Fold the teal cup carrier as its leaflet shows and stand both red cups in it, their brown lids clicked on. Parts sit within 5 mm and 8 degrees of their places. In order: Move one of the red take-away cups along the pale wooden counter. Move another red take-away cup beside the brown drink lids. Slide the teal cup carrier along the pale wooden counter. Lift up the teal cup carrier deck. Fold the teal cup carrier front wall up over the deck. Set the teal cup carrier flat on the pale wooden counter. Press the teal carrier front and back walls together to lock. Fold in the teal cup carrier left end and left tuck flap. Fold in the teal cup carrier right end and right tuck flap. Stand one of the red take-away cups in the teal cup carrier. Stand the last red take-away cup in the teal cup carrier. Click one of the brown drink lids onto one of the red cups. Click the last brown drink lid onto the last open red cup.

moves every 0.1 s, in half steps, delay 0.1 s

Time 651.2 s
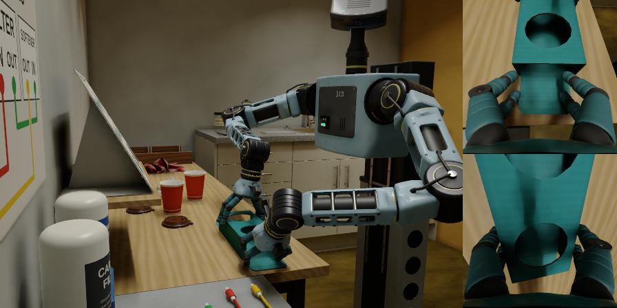C509 R507594534481598494405480474109t518437632i519562632m481562632r481437631e504523611 L518596484482571568596499527065t518541631i519459631m481459631r481540632e602544432

L515392526495500524500r500501499
Rm500494502r500507502 L516404551495502524500
L508430577494502522500
Rt499505501i500494502r500507502 L500470580498502517500
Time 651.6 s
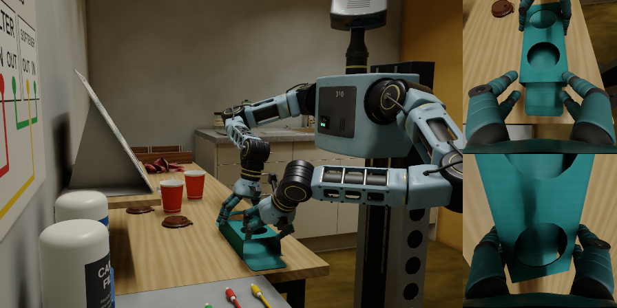C509 R507594534481598494405480474108t518437633i519562632m481562632r481438632e504522611 L519581488473570566596512527065t518541631i519459631m481459631r481540631e606538428

Rm500493502 L496508564
L496524538
Rr500506502 L499520518500500503500
Rm500493502
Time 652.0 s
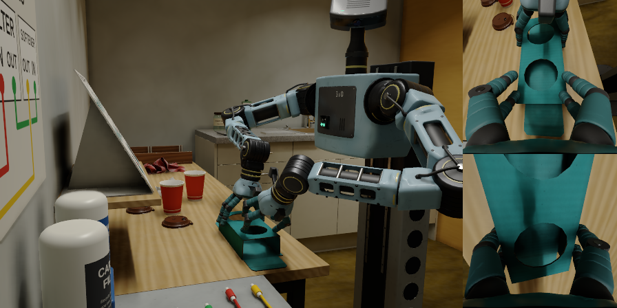C509 R507594534481598494405480474106t518439633i519561633m481561632r481439632e504522611 L518581498469569565595517526065t518541631i519459631m481459631r481541631e605541429

hold
Rt500502501i500494502
Lr500502500
Rt501502500 L500506503
Ri500493501m500492502r500505501 L500508503
L498510504r500502501
Rm500492503 L498512504
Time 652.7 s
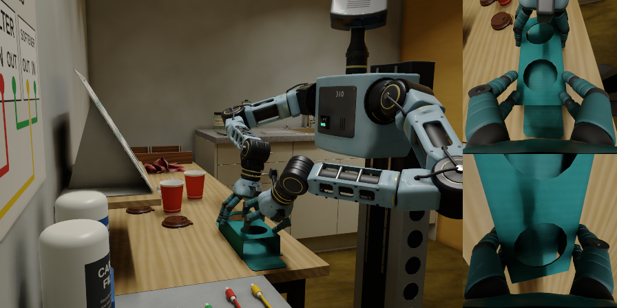C509 R507594534481598494406480474106t518439632i519561633m481561633r481439632e504522611 L519581498470570565595517526065t518541631i519459631m481459631r481540630e604541430

Rr500505502 L497514502r500503501
Rt500501501 Lr500503502
Ri500494502
L500514503
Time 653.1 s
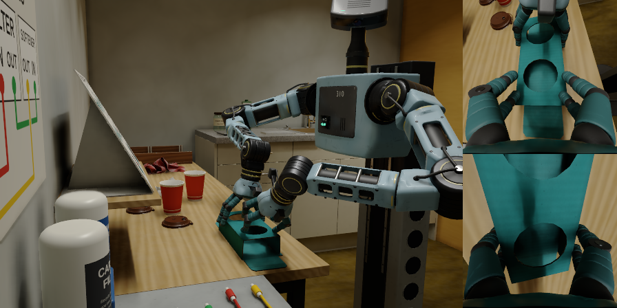C509 R507594534480598494406480474105t518438632i519560632m481561633r481439632e504522611 L518581498470570565595516526065t518541631i519459631m481459631r481540630e604542430

Rm500492502r500505501
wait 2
L500510503
Rt500498499i500498500m500498500r500501500 L500506503r500504502
Rt500503501i500493502m500494502r500507502 L500504503
Rt500509502i500485503m500486503r500516503
